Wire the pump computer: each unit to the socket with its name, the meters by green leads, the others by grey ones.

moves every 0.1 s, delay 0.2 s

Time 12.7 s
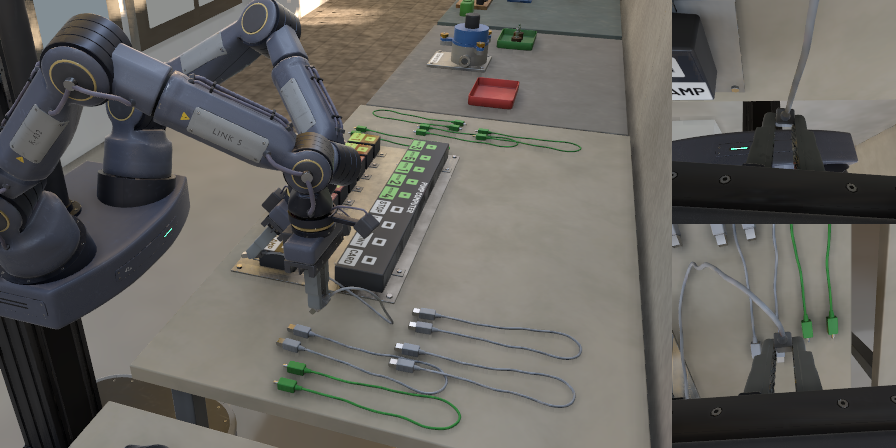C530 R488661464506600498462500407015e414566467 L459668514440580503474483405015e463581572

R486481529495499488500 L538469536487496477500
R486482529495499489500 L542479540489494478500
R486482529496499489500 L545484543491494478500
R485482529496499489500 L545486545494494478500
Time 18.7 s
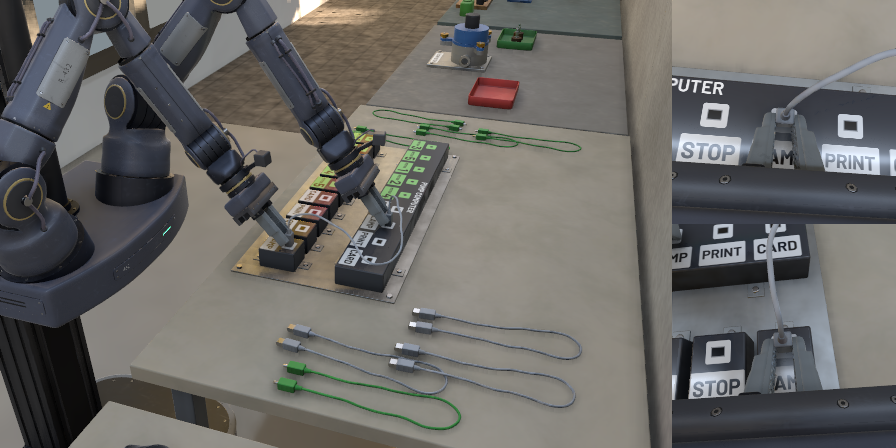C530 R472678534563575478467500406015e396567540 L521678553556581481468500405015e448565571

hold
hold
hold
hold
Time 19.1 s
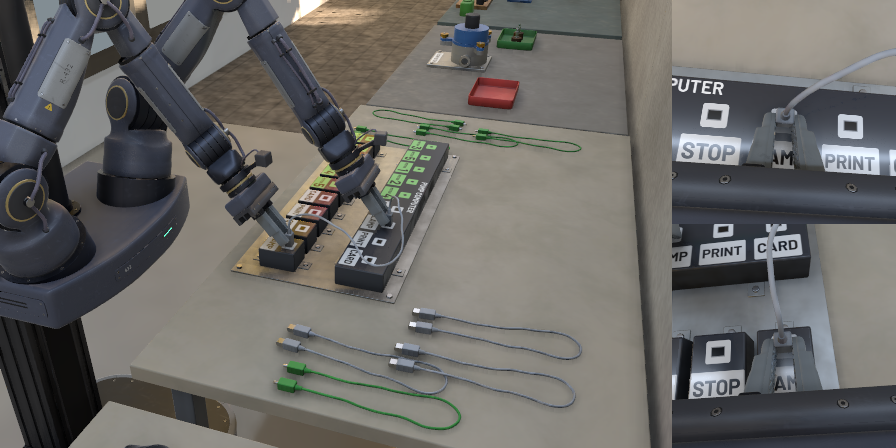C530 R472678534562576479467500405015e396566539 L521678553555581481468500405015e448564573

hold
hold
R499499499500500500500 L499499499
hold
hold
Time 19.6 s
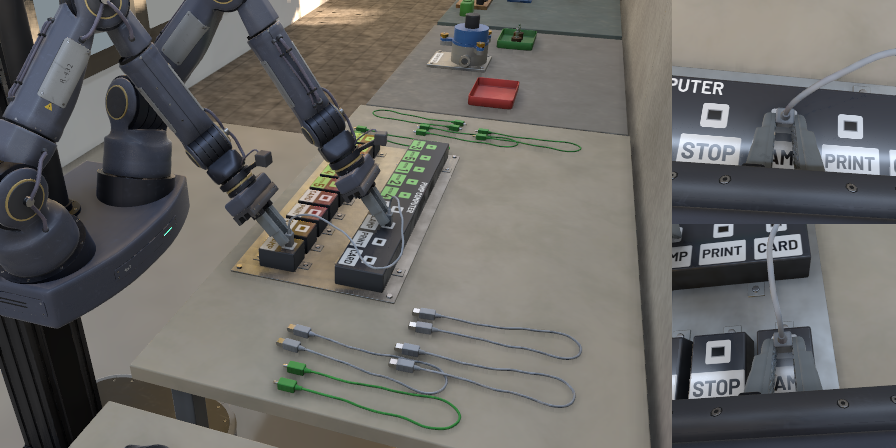C530 R472678534562576479468500405015e396566539 L521678553555581481468500405015e448564573

hold
hold
R499499500500500500515 L499499500500500500515
hold
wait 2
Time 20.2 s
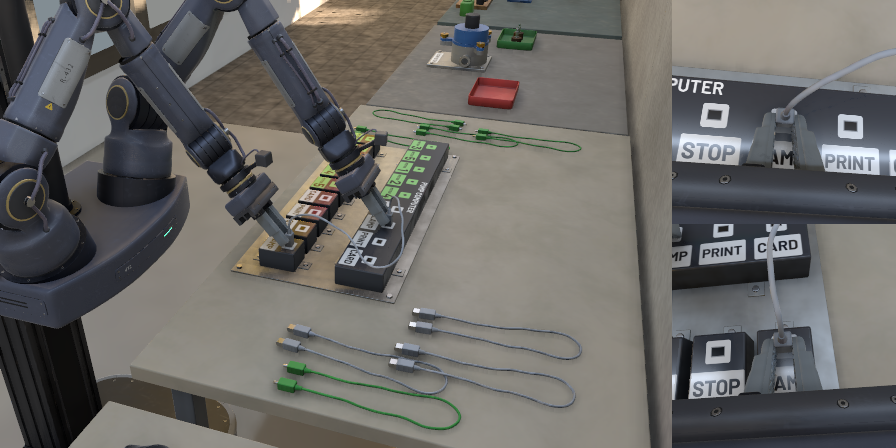C530 R472678534562576479468500405015e396566539 L521678553555582481468500405015e448564573

R499500499
hold
R496496500 L497496500
R490488502500500501500 L493491501501501500500
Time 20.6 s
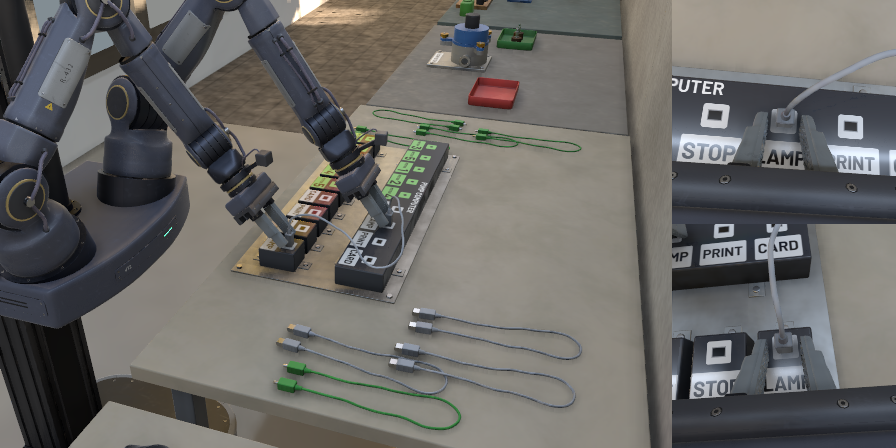C530 R472678534562576479468500405030e396566539 L521678553555582481468500405030e448564573

R483474497497499501500 L490478509506501499500
R477456484493497500500 L490462522512500496500
R476451467489497502500 L492453527518501494500
R482457451487500507500 L491455525524502495500
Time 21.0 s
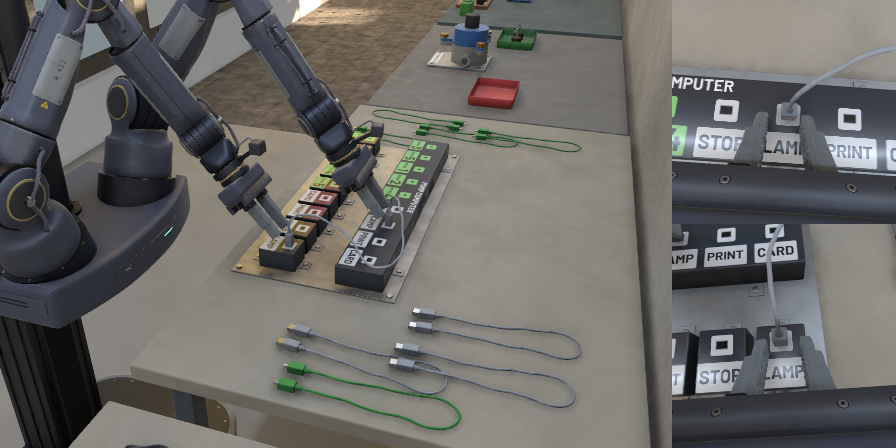C530 R468670533561576477469497405030e394561534 L519672556555582485467505406030e444561576

R491471436487506515500 L486466510524501499500
R498487426490511523500 L476481487519499504500
R502496425495513529500 L464491466511496511500
R505499431501513533500 L454496449503492517500
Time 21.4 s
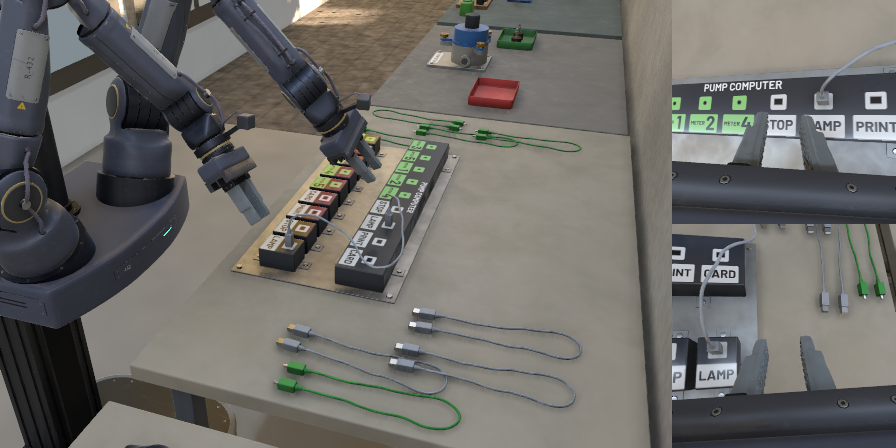C530 R462656516554577465469480407030e387549512 L515657564559581506466532411030e429552575

R508499442509511535500 L448498437497490523500
R510499454517508534500 L444499428494491528500
R512499460525506530500 L442499424492492531500
R513498465531503526500 L443498424491493532500
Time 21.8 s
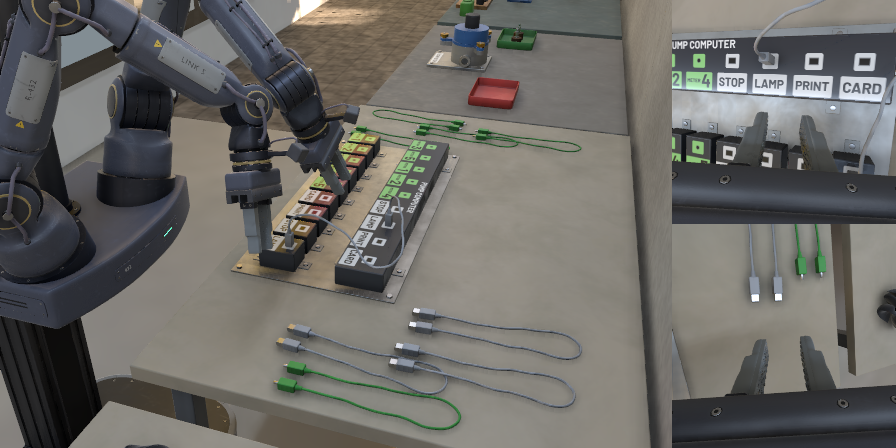C530 R464654488508591460466465413030e401553492 L499654545540590517467531411030e427551572

R512497471530501519500 L452497437492495528500
R510497479524500512500 L465498454493497521500
R506498489515500505500 L480499474496499513500
L491499490
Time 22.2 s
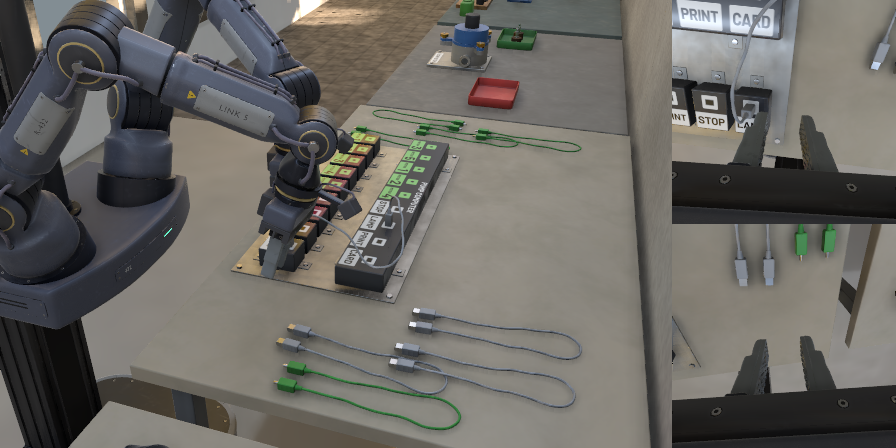C530 R471653472469595502471492405030e416565473 L476653514495600507468505405030e434557564

R499499500501500500500
L499500501499499500500
hold
hold
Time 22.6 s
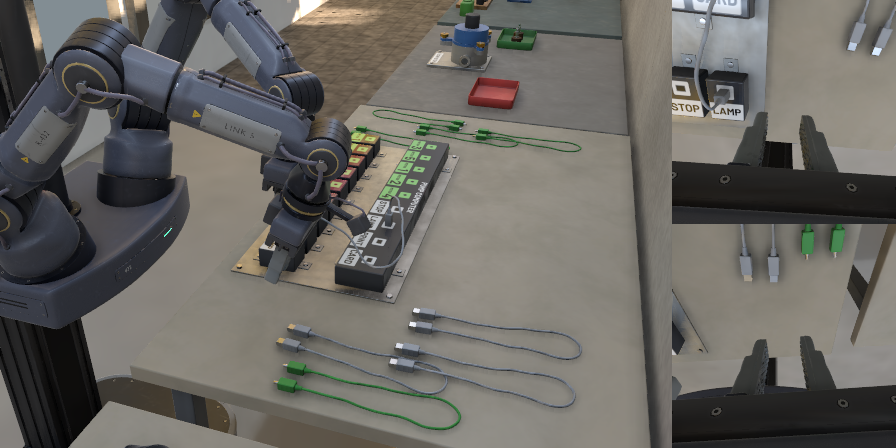C530 R472653470466593511471500404030e419570468 L472653509487599505468501405030e436559561

hold
hold
R500499503 L500500501
hold
hold
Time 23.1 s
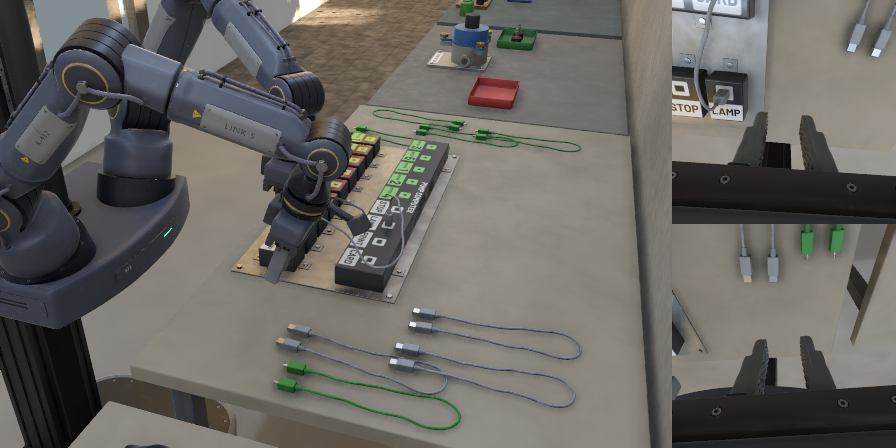C530 R472653470466593510471500404030e419570468 L472653509487599504469500405030e436559562

L500499501
hold
B500499500
B503490500
B507476501
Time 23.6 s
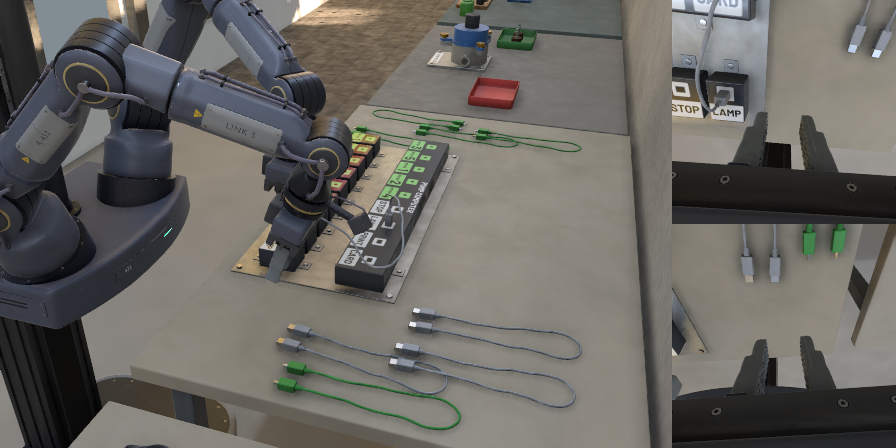C530 R472653470466593510471500404030e419570468 L473653510487599504469500405030e436559562

B511462501
B512457501
B511462501
B507476501
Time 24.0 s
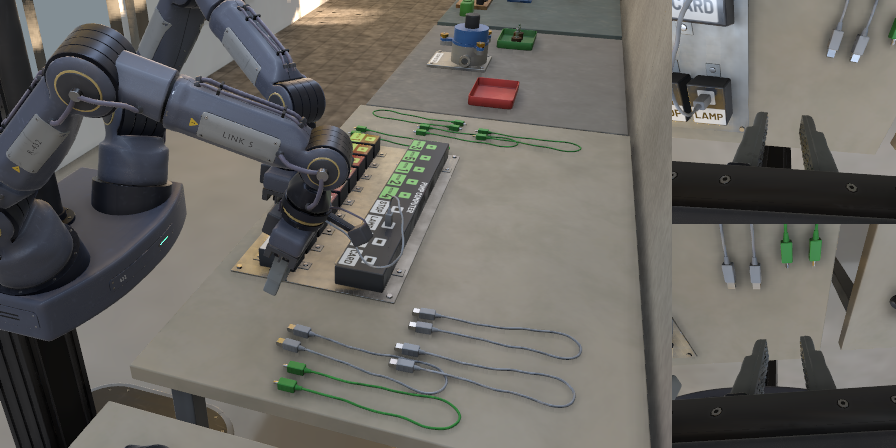C530 R472653462466593510471500404030e419570459 L473653502487599504469500405030e436559553

L499499504
hold
hold
hold
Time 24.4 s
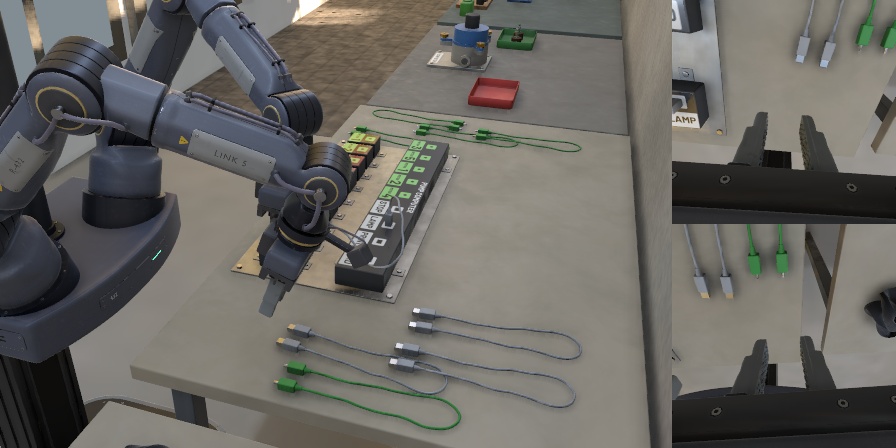C530 R472653451466593510471500404030e418570448 L472653490487599504469500405030e435559542

hold
hold
hold
hold
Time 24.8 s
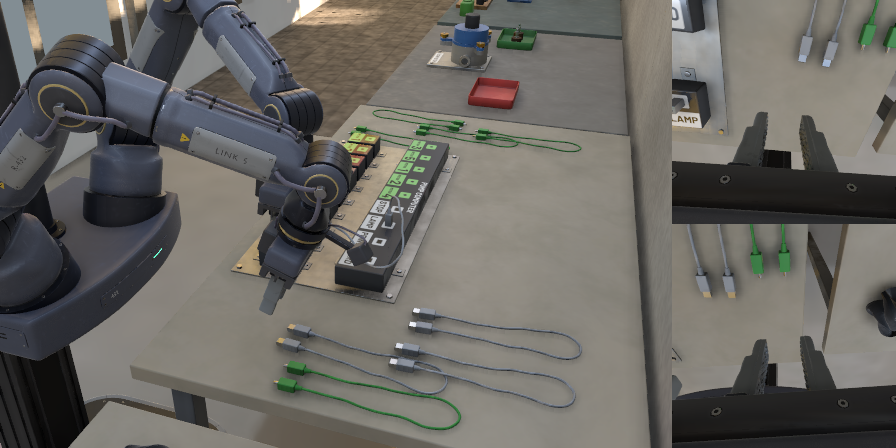C530 R472653451466593510471500404030e418570449 L472653490487599504469500405030e436559542

R501506499500500501500
R503515498501500503500
R507530495502501506500
R511540493503502508500
R512547492503502509500
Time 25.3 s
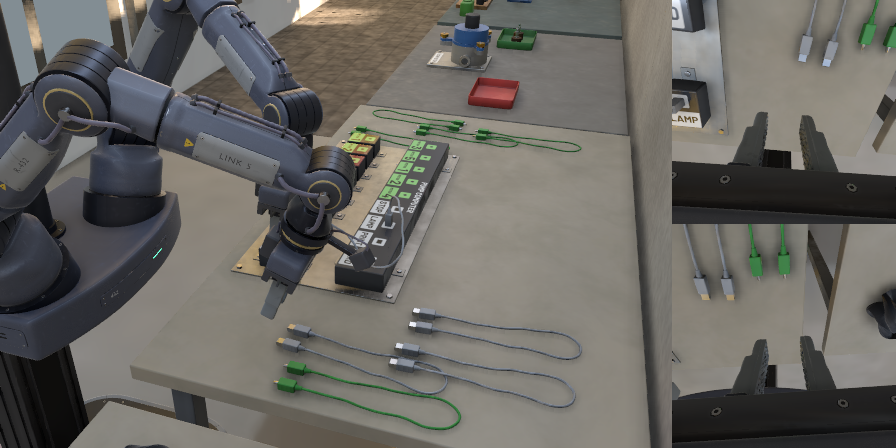C530 R472656451464593511471500404030e421572448 L472653490487599504469500405030e436559542

R512546493503501509500
R508535495502501507500
R505523497501501504500
R502509499500500502500
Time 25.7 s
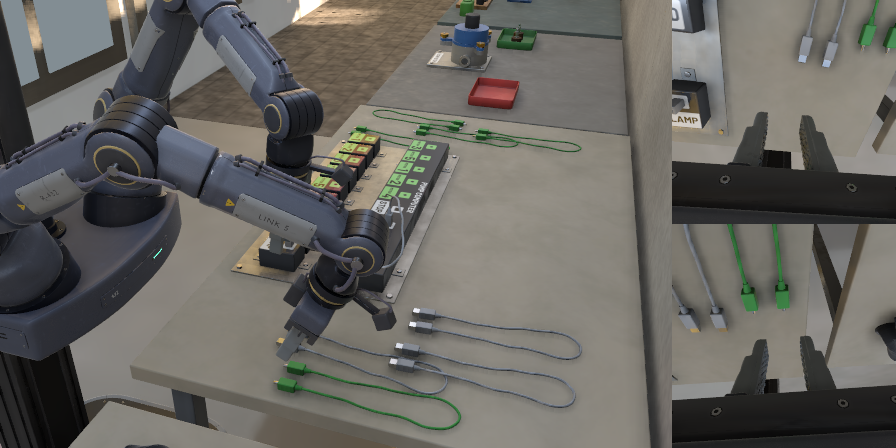C530 R477672448455588515469500405030e433591447 L472653490487599504469500405030e436559542

R500502500
hold
hold
hold
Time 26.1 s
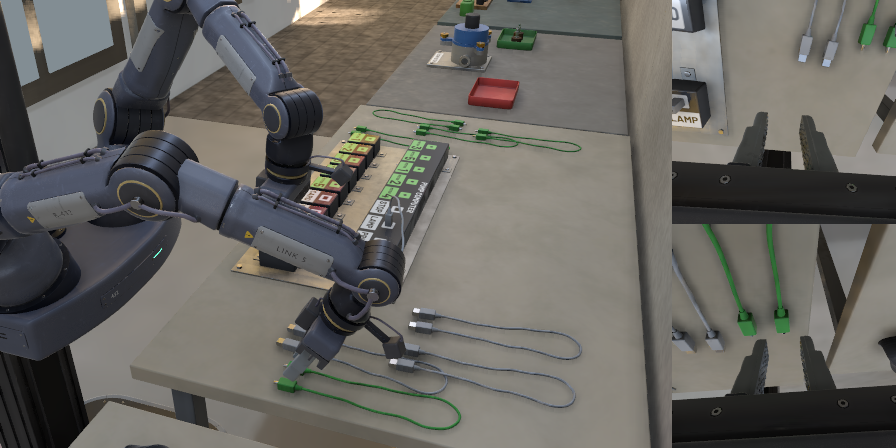C530 R479680446449585517469500405030e437600447 L472653490487599504469500405030e435559542

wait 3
R495506502502500504500
R492513504503500508500
R491518504503500509500
R493518503502500507500
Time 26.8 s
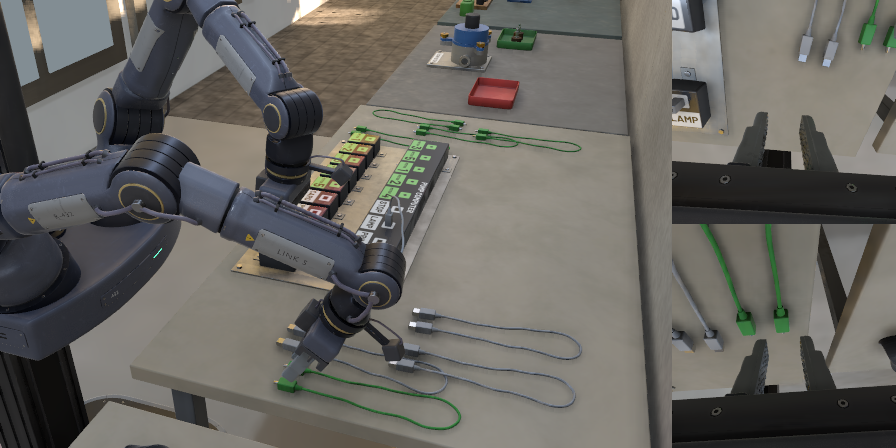C530 R478682447446582518469500405030e437601447 L472653490487599504469500405030e435559542

R495515502502500505500
R497510501
R498505500500500500500
R499502500499500499470
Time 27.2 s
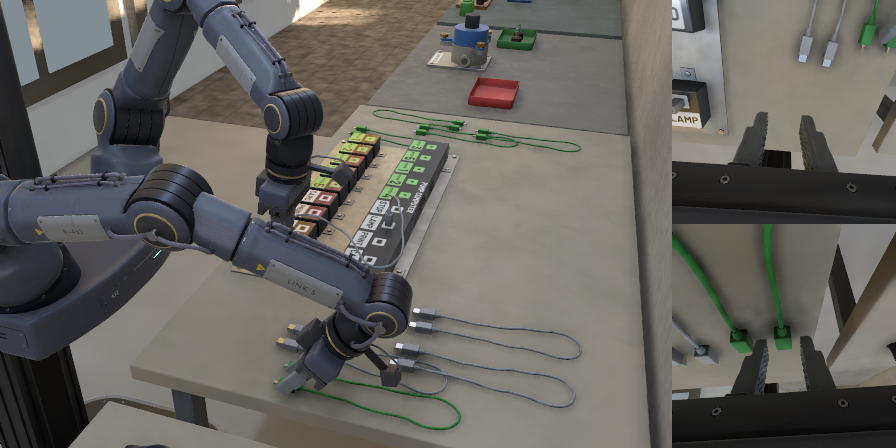C530 R476689448439576520469500405030e441611447 L472653490487599504469500405030e435559542

hold
R499499501500500500500
R499499501
hold
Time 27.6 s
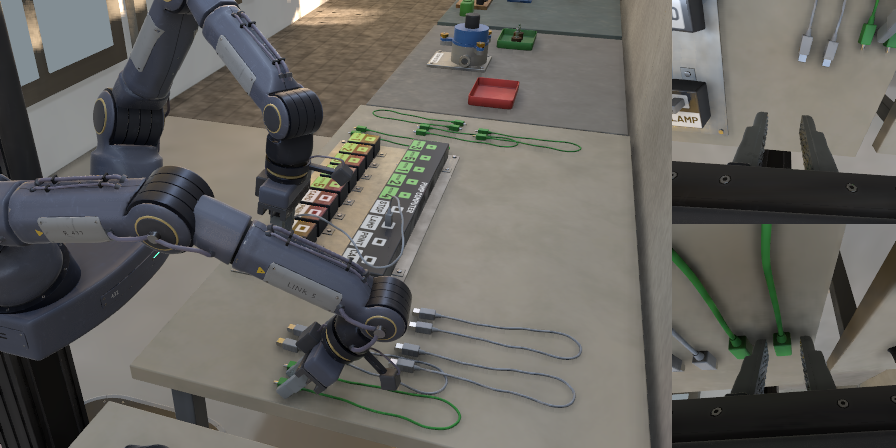C530 R476690448439577520469500405030e441612447 L472653490487599504469500405030e435559542

hold
R499498500
R500491499499500498500
R501480498498500496500
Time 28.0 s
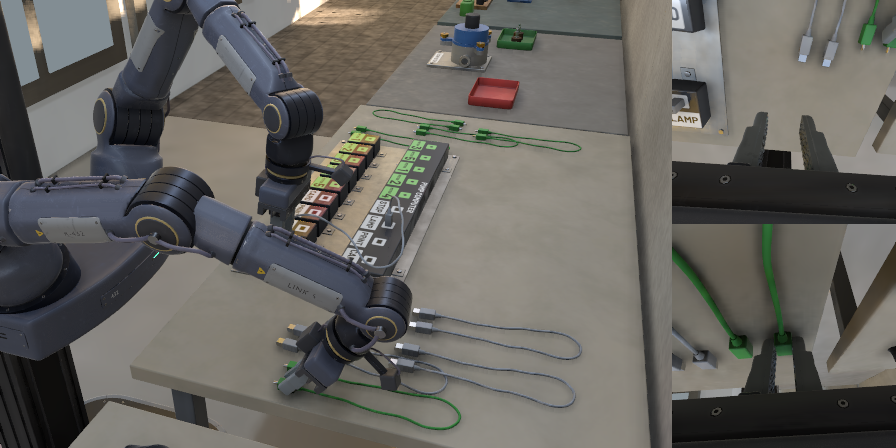C530 R476690448439577520469500405015e441612447 L472653490487599504469500405030e435559542

R504464495497500491500 L499501499
R507451491496500486500 L501504495
R510442487494500482500 L504514483
R511442486493500482500 L508524470
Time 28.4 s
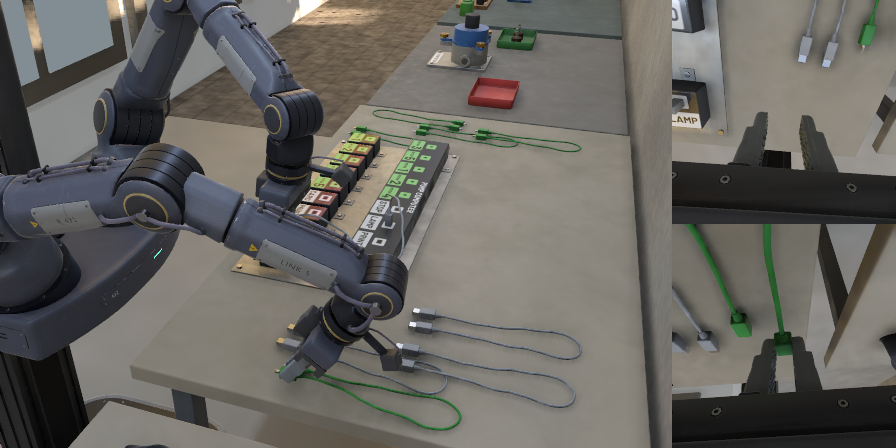C530 R477682446444580518469500405015e438604447 L472653490487599504469500405030e436559542

R515449480493500481500 L511535457
R519458472494500481500 L514541450
R525474461494500481500 L515543447499501499500
R531488452493500481500 L514541451
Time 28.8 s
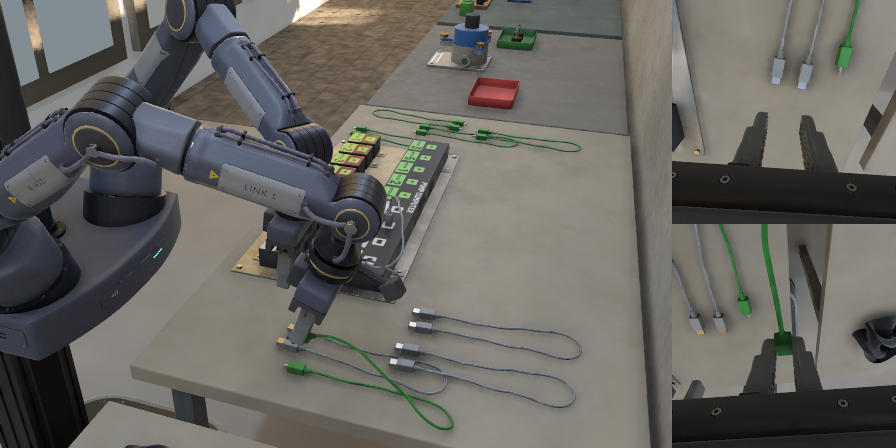C530 R483658439470595510469500405015e427582446 L476665476487599505469500405030e440568531

R533497449493500481500 L510531463
R533498451494500482500 L506521475
R525499462495500486500 L503508488
R516500476496500490500
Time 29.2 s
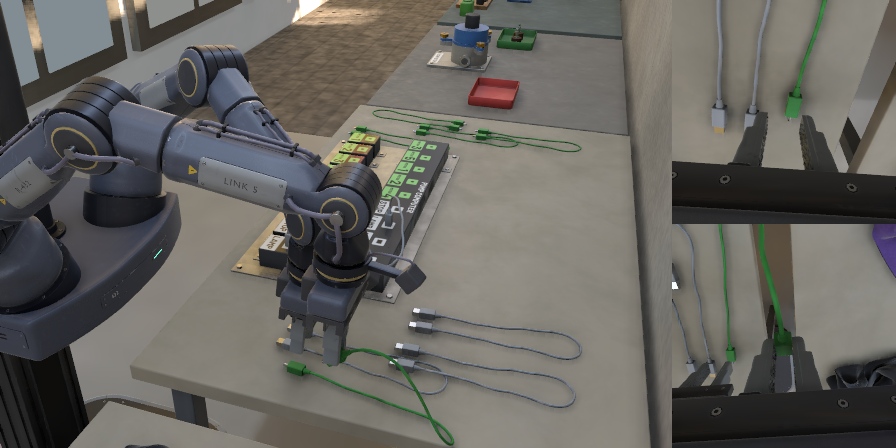C530 R496653419496600501469500405015e424580441 L482680458487599505469500405030e446589515

R508499490
R502499497 L499499502
hold
hold
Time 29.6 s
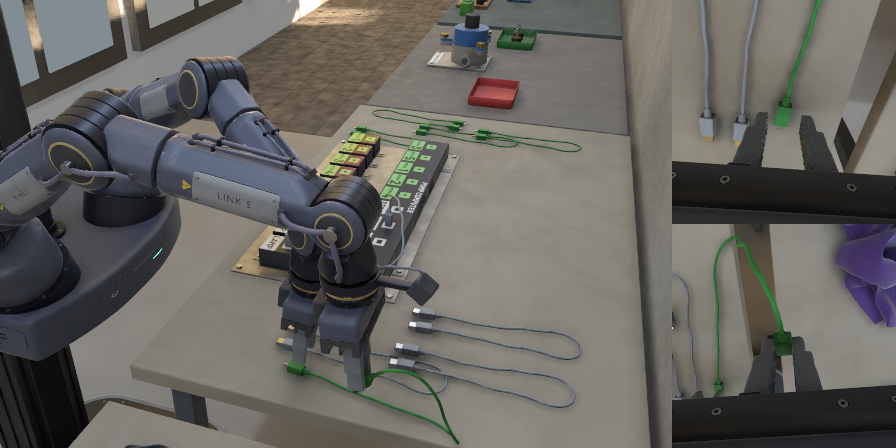C530 R503653410508600497469500405015e424583437 L482681456488599504469500405030e446593512

R499499502
hold
R499499503
R499499503
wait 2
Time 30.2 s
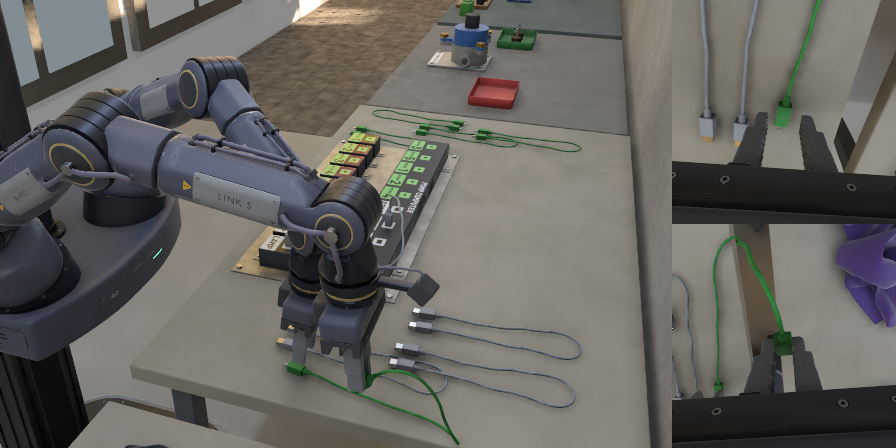C530 R503653410508600497469500405015e424583437 L482681456488599504469500405030e446593512

L496505502502505504500
L492512504504510508500
L492518504504511509500
L494517503503509508500
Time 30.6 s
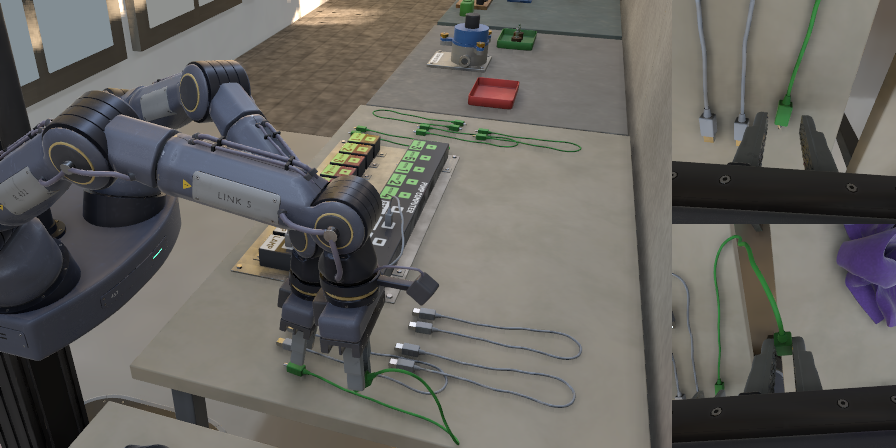C530 R502653410508600497469500405015e424583437 L481683456484599506464500407030e447594512

R499499502 L495515503
L497510502500502501500
L499505502
L500502501500500500470
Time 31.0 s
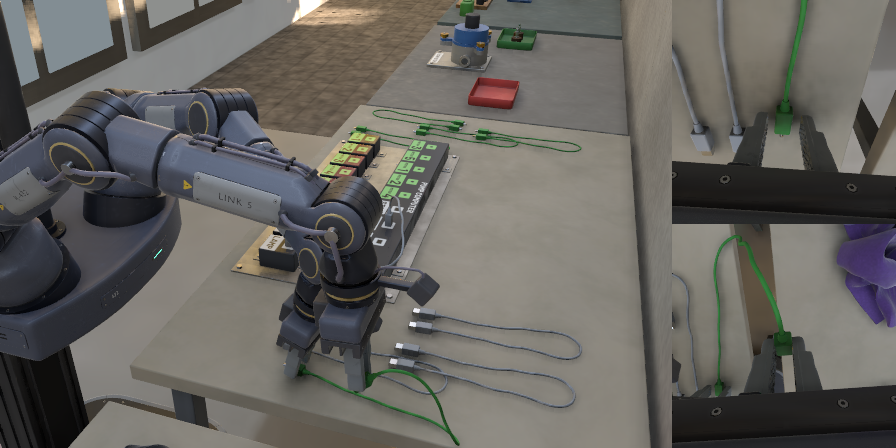C530 R503653410508600497469500405015e424583437 L479689457476596512455500411030e449605509

hold
hold
hold
hold
